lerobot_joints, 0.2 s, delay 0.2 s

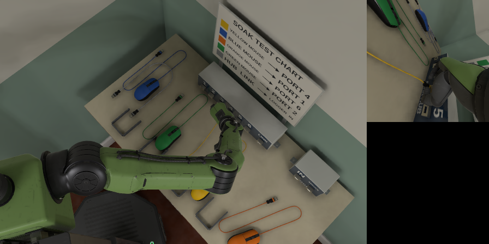R joints -41 65 69 13 30, 281 -627 44, 19 -44 -88, 93 37 1, 13, tips 17 27 106, 17 67 107, 6 43 74, -10 40 66. Torso joints 816. Base. Camera -176 -342 1376, 34 -9 -94, -27 -96 -1
{"j1.pos": -41.1, "j2.pos": 64.7, "j3.pos": 69.1, "j4.pos": 12.9, "j5.pos": 30.1, "grip.pos": 13, "thumb_x.pos": 17.0, "thumb_y.pos": 27.5, "thumb_z.pos": 106.2, "index_x.pos": 17.3, "index_y.pos": 67.2, "index_z.pos": 107.2, "middle_x.pos": 6.1, "middle_y.pos": 43.2, "middle_z.pos": 73.9, "ring_x.pos": -10.0, "ring_y.pos": 40.2, "ring_z.pos": 66.0, "t1.pos": 815.9, "forward.pos": 0.0, "left.pos": 0.0, "turn_left.pos": 0.0}

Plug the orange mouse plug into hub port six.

{"j1.pos": -45.3, "j2.pos": 69.1, "j3.pos": 70.7, "j4.pos": 15.1, "j5.pos": 36.7, "grip.pos": 13, "thumb_x.pos": 17.0, "thumb_y.pos": 27.4, "thumb_z.pos": 106.2, "index_x.pos": 17.3, "index_y.pos": 67.5, "index_z.pos": 107.4, "middle_x.pos": 6.1, "middle_y.pos": 43.5, "middle_z.pos": 73.3, "ring_x.pos": -10.0, "ring_y.pos": 40.2, "ring_z.pos": 66.1, "t1.pos": 815.9, "forward.pos": 0.0, "left.pos": 0.0, "turn_left.pos": 0.0}
